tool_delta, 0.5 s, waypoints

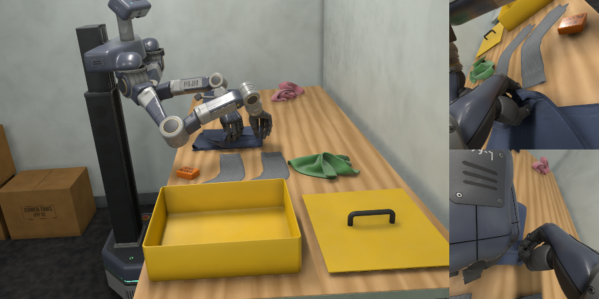R 87 591 1573, 0 100 0, 39 0 92, 0, tips 18 50 120, 23 60 127, 5 54 125, -13 48 122, -28 51 109. L -30 592 1573, 0 100 0, -36 0 93, 5, tips 16 -41 123, 21 -60 125, 4 -61 125, -13 -57 122, -28 -58 109. Base. Camera 639, -3 38 93, 100 8 0

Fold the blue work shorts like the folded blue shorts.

R489485508500500501500t503529481i496471487m500488494r500500500l500500500 L510485506500500503495t501485494i499512496m500504499r500501500l500499500 B500500500
